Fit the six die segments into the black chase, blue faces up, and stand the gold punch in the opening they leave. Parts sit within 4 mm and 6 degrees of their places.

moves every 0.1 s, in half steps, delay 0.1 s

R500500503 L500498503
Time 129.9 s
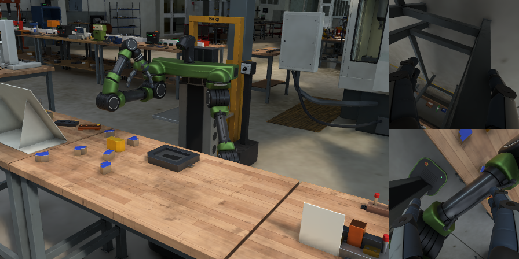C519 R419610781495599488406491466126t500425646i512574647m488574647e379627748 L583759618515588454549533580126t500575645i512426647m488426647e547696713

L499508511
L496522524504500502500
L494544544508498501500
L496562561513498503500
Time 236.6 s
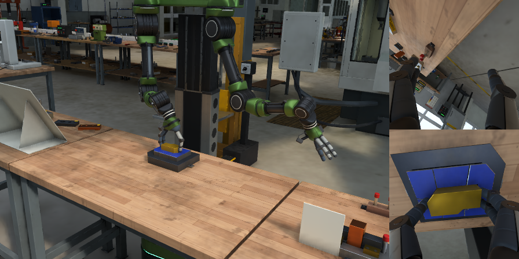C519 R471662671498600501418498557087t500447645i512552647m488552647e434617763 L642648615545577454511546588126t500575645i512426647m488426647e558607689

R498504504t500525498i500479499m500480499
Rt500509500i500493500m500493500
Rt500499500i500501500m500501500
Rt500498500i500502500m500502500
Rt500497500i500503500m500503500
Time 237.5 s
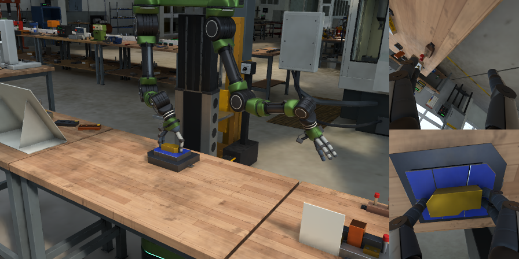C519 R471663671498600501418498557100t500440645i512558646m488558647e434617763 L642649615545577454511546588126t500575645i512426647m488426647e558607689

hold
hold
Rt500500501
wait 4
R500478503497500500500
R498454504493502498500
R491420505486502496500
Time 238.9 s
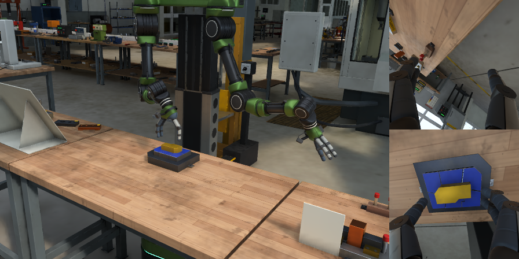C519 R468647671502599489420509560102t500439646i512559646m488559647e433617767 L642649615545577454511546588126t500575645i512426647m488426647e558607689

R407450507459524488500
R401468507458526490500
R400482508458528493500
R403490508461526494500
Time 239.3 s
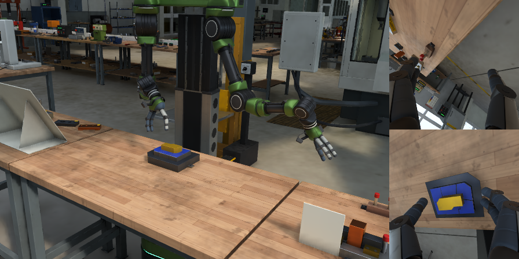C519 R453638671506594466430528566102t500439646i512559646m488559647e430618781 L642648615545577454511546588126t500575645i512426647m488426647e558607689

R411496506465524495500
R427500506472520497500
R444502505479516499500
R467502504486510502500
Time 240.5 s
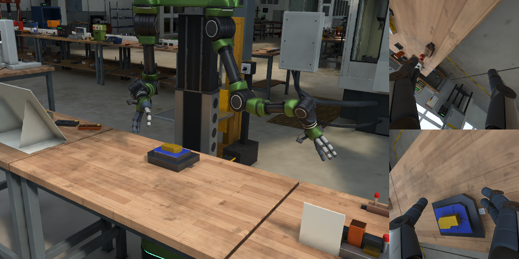C519 R437638671501583445441545567102t500439646i512559646m488559647e433615798 L642648615545577454511546588126t500575645i512426647m488426647e558607689

hold
hold
hold
hold
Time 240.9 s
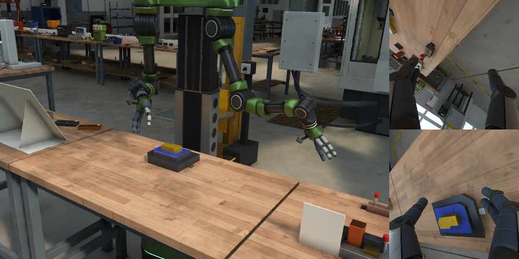C519 R437638671501583445441545567102t500439646i512559646m488559647e433615798 L642648615545577454511546588126t500575645i512426647m488426647e558607689

done
